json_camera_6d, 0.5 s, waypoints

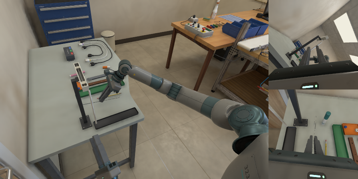R -203 60 964, -59 71 39, -33 -65 69, 8. L -171 214 671, -44 -84 31, 53 -52 -67, 26. Camera 772, 3 -74 -67
{"right": {"position": [-0.203, 0.060, 0.964], "rotation": [-0.741, -0.275, -0.612, -0.325, -0.651, 0.686], "gripper": 0.008}, "left": {"position": [-0.171, 0.214, 0.671], "rotation": [-0.726, 0.130, -0.675, 0.528, -0.524, -0.668], "gripper": 0.026}}

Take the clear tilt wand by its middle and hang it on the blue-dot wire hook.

{"right": {"position": [-0.078, 0.064, 0.895], "rotation": [-0.610, -0.427, -0.668, -0.295, -0.659, 0.691], "gripper": 0.000}, "left": {"position": [-0.087, 0.154, 0.759], "rotation": [-0.753, 0.083, -0.653, 0.334, -0.807, -0.487], "gripper": 0.026}}
